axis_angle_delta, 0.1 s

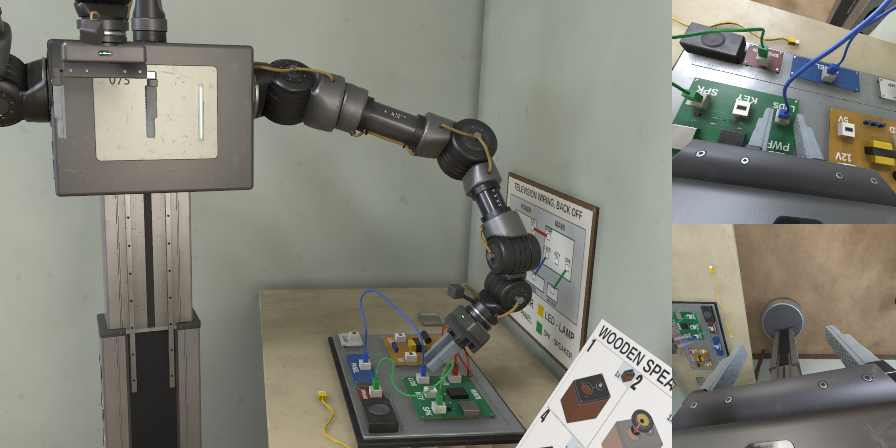R 373 -101 544, 0 0 -100, 0 -100 0, 110. L 267 506 71, -17 -68 -71, -97 25 0, 30. Base. Camera 1480 -170 640, -91 35 -21, 35 94 2

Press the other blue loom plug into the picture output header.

right position: 0.0 0.0 0.0
left position: 0.5 1.4 3.1; rotation: 0.58 -0.44 -0.69 0.3
base: 0.0 0.0 0.0
